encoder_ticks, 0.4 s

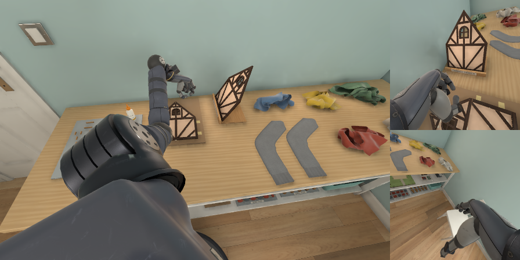R joints 70 122 -48 121 109 -69 6, 324 -488 408, 0 0 -100, 100 0 0, 96, tips 15 -12 123, 21 106 124, 4 106 125, -13 107 122, -28 104 102. L joints 24 33 54 75 37 -102 -32, 440 609 142, 3 -35 -94, -99 -16 3, 6, tips 18 -32 106, 18 -62 108, 6 -44 74, -10 -41 66, -22 -39 60. Torso joints 746. Base. Head 55 50. Camera 95 63 653, 37 52 -77, 82 -58 0
2846,3435,1502,3421,3284,1268,2114,96,15,-12,123,21,106,124,4,106,125,-13,107,122,-28,104,102,2326,2428,2662,2899,2473,888,1688,6,18,-32,106,18,-62,108,6,-44,74,-10,-41,66,-22,-39,60,746,0,0,2048,2672,2617

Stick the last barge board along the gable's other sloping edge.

2846,3435,1501,3421,3284,1268,2114,96,15,-12,123,21,106,124,4,106,125,-13,107,122,-28,104,102,2327,2424,2663,2927,2477,865,1705,6,18,-32,106,18,-62,108,6,-44,74,-10,-41,66,-21,-39,59,746,0,0,2048,2670,2617
